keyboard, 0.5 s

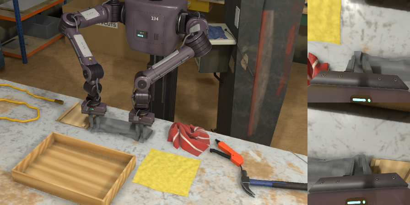R -249 1075 1517, 0 100 0, -99 0 17, 21. L -22 1074 1449, 0 100 0, -94 0 34, 21. Base. Camera 1114, 2 53 85, 100 -3 0

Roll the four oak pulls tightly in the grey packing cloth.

R> f21 w1 L> d1 f22 w3
